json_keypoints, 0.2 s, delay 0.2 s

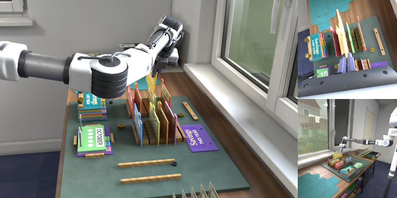R 786 300 211, -10 50 -86, 99 -1 -13, 3. Base. Camera 540 -859 627, 17 90 -40, 98 -18 2
{"arm": {"points": [798.3, 240.7, 314.7, 774.4, 300.4, 212.7, 797.7, 300.1, 209.8]}, "base": [0.0, 0.0, 0.000]}

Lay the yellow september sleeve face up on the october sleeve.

{"arm": {"points": [754.2, 169.0, 311.2, 706.9, 228.6, 217.9, 725.5, 228.4, 210.5]}}
